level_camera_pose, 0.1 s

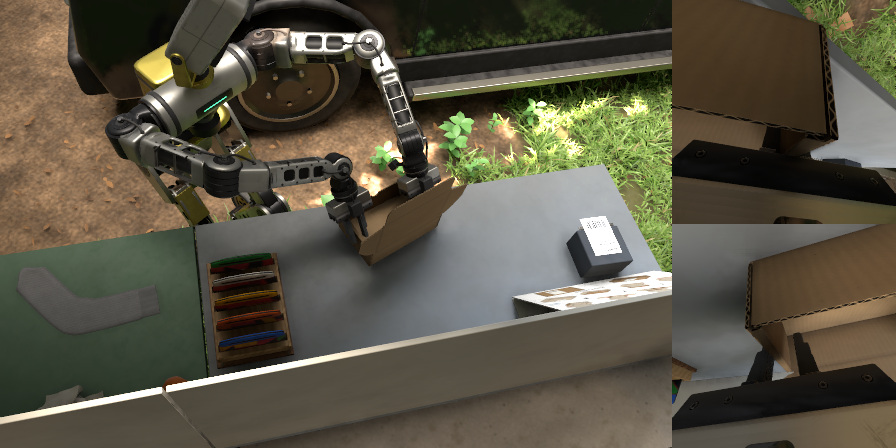R 126 1310 722, 32 81 -49, 84 0 54, 27. L 322 1339 824, 31 81 -49, 84 0 54, 9. Base. Camera 2146, 4 87 50, 100 -5 0
R532828431532581451584500554027 L580835456531581451584500554009 B500500500

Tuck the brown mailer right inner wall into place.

R527819433532582452582502558035 L573835455535581453581500559000
